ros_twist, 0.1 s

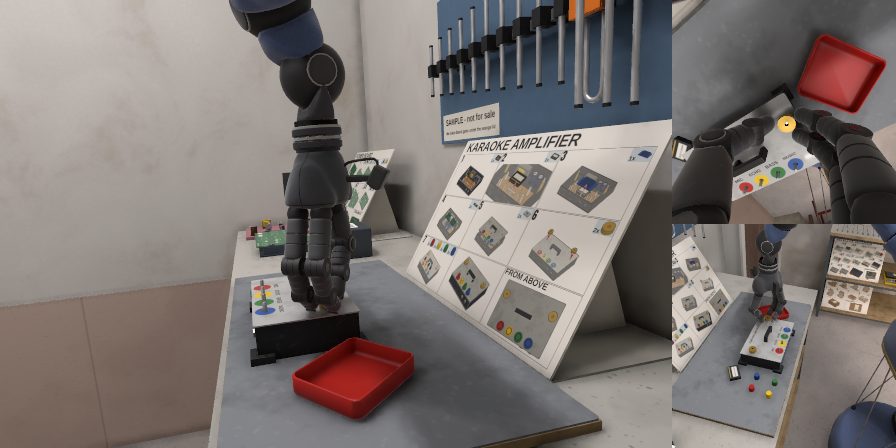R 637 -149 85, 0 1 -100, -77 -63 -1, 24, tips 0 -24 177, 15 23 178, -15 22 178. Base. Camera 419 -614 252, 45 88 -16, 88 -46 -7

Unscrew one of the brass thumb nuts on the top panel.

twist: {linear: {x: 0.003, y: -0.011, z: 0.002}, angular: {x: -0.07, y: 0.05, z: -1.72}}
gripper: {position: 0.024}
thumb: {thumb_x: 0.000, thumb_y: 0.000, thumb_z: 0.000}
index: {index_x: 0.000, index_y: 0.000, index_z: 0.000}
middle: {middle_x: 0.000, middle_y: 0.000, middle_z: 0.000}
cmd_vel: {linear: {x: 0.000, y: 0.000}, angular: {z: 0.00}}
